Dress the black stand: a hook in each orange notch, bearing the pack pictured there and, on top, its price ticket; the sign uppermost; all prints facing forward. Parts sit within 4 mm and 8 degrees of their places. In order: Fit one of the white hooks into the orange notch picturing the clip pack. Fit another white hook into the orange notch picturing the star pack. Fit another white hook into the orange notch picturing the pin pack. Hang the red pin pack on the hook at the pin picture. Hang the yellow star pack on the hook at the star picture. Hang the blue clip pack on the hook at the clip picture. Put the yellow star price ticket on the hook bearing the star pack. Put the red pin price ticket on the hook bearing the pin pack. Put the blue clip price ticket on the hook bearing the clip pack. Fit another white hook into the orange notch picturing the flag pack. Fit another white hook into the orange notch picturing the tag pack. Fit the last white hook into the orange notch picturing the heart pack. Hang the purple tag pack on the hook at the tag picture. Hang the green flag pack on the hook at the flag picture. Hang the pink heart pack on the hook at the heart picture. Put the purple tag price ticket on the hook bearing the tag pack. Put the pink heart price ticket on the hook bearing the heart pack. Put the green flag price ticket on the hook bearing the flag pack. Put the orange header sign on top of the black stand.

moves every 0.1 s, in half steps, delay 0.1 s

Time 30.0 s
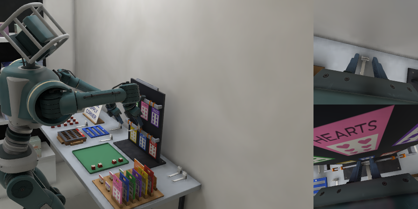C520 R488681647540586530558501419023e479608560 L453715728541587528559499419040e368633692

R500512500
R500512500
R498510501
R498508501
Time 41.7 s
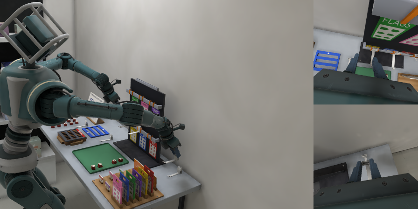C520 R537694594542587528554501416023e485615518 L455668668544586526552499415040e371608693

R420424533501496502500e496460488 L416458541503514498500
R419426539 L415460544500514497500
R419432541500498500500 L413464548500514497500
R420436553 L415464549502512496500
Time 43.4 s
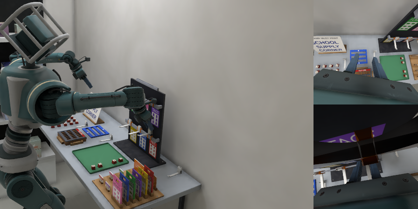C520 R503677626541586530558501418023e485605537 L409646696554582518534499406040e306612690

R499506498
R497508500
R500510500
R500512500
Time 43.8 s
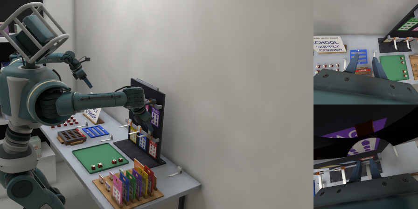C520 R503678625542586529557500418023e485605538 L409646696554582518534499406040e306611690

R500510500
R500510500
R500510500
R500510500
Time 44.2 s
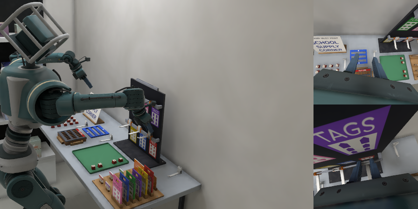C520 R503680625542586529557500418023e485607538 L409646696554582518534499406040e306611690

R500510500
R500510500
R500510500
R500510500
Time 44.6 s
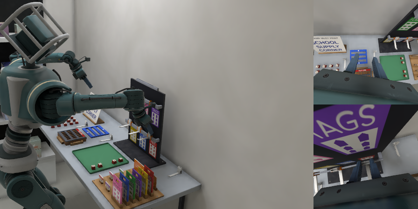C520 R503683625542586529557500418023e485608538 L409646696554582518534499406040e306611690

R500510500
hold
R500502500
hold
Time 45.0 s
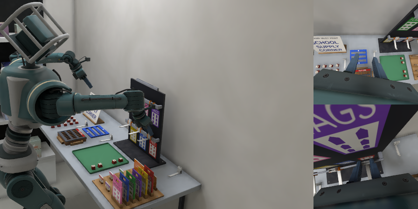C520 R503685625542586529557500418023e485609539 L409646696554582518534499406040e306611690

hold
R500500500500500500516
hold
hold
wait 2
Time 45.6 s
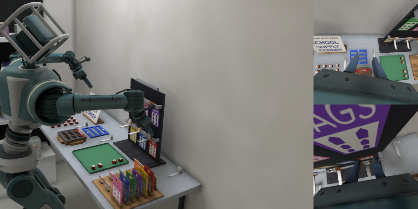C520 R503685625542586529557500418039e485609539 L409646696554582518534499406040e306611690

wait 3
R495492496
R490482490
R483466478
R479456458498500501540
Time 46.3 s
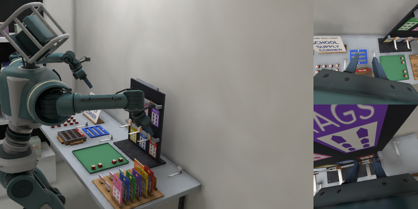C520 R502683624542586529557500418039e485608538 L409646696554582518534499406040e306611690

R481460432498500501540
R488470408500500500540
R496480395501500502534e491488392
R501488392e482492390
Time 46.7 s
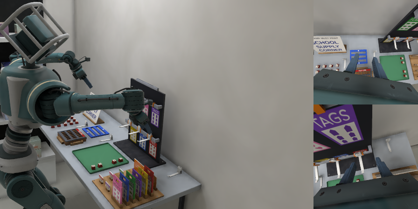C520 R499675614542586529557500418058e485604523 L409646696554582518534499406040e306611690

R504496392
R508502391498500501500
R511504392
R514506392500500503500
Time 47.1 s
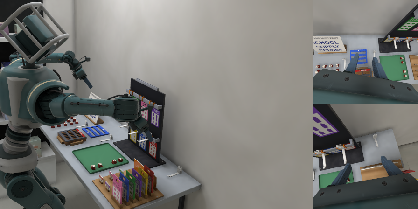C520 R500673588541586530557501418087e480605499 L409646696554582518534499406040e306611690

R516508392
R520508397
R521504409
R521500424
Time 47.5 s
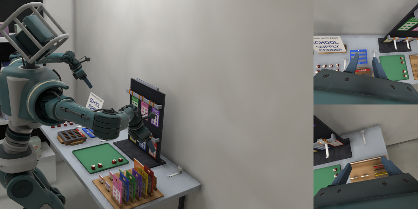C520 R503674565540587529557501418087e466611476 L409646696554582518534499406040e306611690

R516498448
R511498469
R508498487
hold
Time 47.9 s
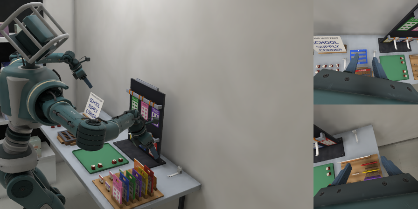C520 R506674553540587529557501418087e457615467 L409646696554582518534499406040e306611690

hold
R500500500
L500498500
R500492500e499494498 L500490500e499492498
R500476500e499478498 L500476500e499478498
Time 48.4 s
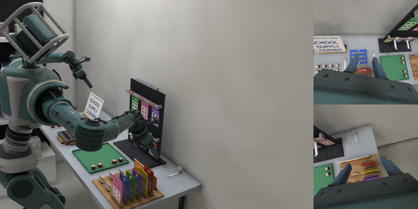C520 R507674553540587529557501418087e457615467 L409646696554582518534499406040e306611690

R500460500e499464498 L500462500e500464500
R500450500e499458498 L500452500e500458500
R500450500e499460498 L500450500e500458500
R500456500e499460498 L500456500e500460500
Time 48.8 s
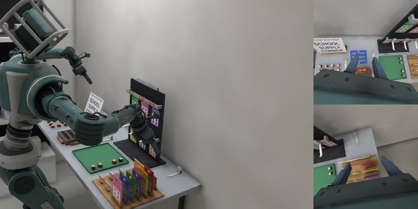C520 R507666553540587529557501418087e457609467 L409639696554582519534499406040e306605690

R500460500e500460500 L500460500e500460500
R500460500e500460500 L500462500e500460500
R500464500e500460500 L500462500e499460498
R500464500e500460500 L500464500e499460498
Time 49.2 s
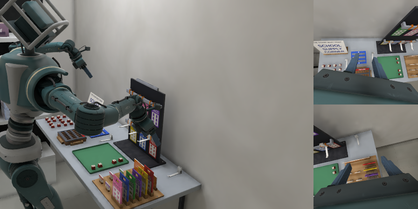C520 R507657553540587529557501418087e457601467 L409629696554582519534499406040e306596690

R500470500e500460500 L500470500e497462500
R500482500e501470502 L500484500e497474500
L500496500
hold
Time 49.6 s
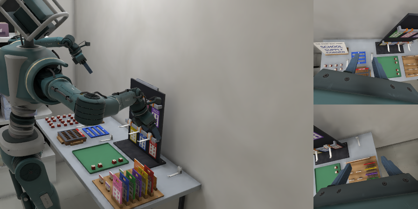C520 R507651553540587529557501418087e457593467 L409623696554582518534499406040e306589690

R500500500
hold
R500500500
R500506500
R500518500
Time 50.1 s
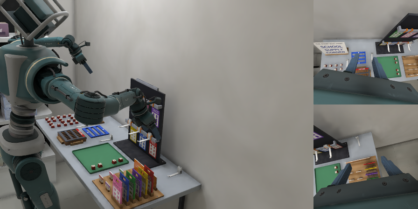C520 R507651553540587529557501418087e457593467 L409623696554582518534499406040e306589690

R500536500
R498556501
R500576503
R501592502
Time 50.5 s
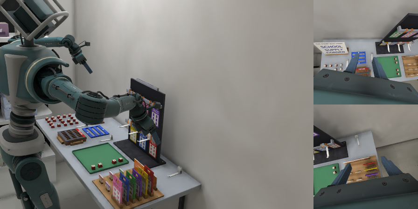C520 R507658553540587529557501418087e458593468 L409623696554582518534499406040e306589690

R500600500
R500600500499498498500
R500596500
R500588500
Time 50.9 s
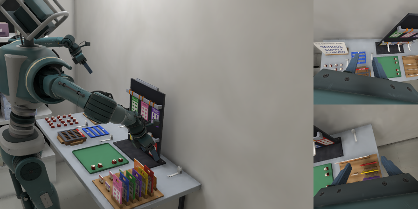C520 R507676553540587529557501418087e465594474 L409623696554582518534499406040e306589690

R498576501
R498562501
R500544500
R500530500
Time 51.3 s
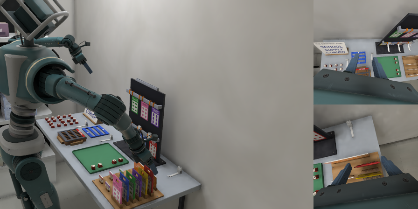C520 R506695554540587529558501419087e470599482 L409623696554582518534499406040e306589690

R500516500
hold
hold
hold
